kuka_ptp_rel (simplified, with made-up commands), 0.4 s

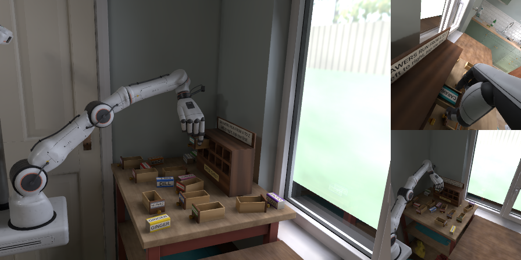R joints -12 46 31 -78 128 53, 768 36 192, 12 10 -99, -2 -99 -11, 29, tips 21 33 176, 22 102 178, 9 64 89, -14 61 79, -31 59 72. Torso joints 373. Base. Camera 188 -1279 600, 39 89 -25, 92 -39 3

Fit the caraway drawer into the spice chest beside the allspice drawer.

PTP_REL {A1 0.16, A2 3.49, A3 -6.17, A4 -2.74, A5 3.69, A6 -4.02}
GRIP(13.7)
